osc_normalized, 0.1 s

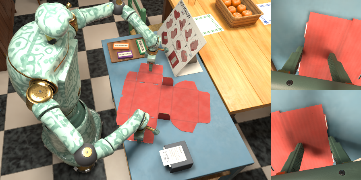R 528 -225 17, 1 5 -100, -8 -100 -5, 54. L 562 269 18, -1 -6 -100, -8 -100 6, 54. Base. Camera 558 -774 1213, -6 58 -82, 100 9 -1

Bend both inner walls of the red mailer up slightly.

[0.006, 0.014, 0.057, 0.000, 0.000, 0.000, 0.07, -0.002, -0.018, 0.060, 0.000, 0.000, 0.000, 0.07, 0.000, 0.000, 0.000]
